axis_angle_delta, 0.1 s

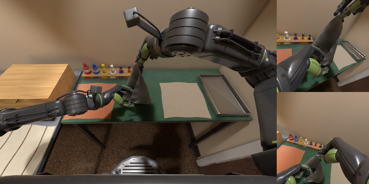R 440 -5 288, 14 40 -90, 99 -10 11, 0, tips 14 38 126, 24 50 126, 7 50 126, -10 42 56, -22 42 51. L 375 26 130, -9 -81 -58, -99 11 0, 32, tips 15 -23 124, 24 -71 126, 6 -70 126, -10 -40 66, -21 -39 60. Base. Head 0 52. Camera 97 1 544, 62 0 -79, 0 -100 0

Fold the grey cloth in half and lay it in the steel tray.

right position: 0.0 0.0 0.0; thumb: 0.2 1.7 -0.6; index: -0.2 -0.7 -0.3; middle: -0.1 -0.7 -0.4; ring: -0.1 0.0 0.0; little: 0.0 0.0 0.0
left position: 0.2 0.1 0.0; gripper: 2.3; thumb: 0.0 -0.5 0.0; index: 0.0 0.6 0.0; middle: 0.0 0.6 0.0; ring: 0.0 0.0 0.0; little: 0.1 0.0 0.0
head: -0.1 -0.1
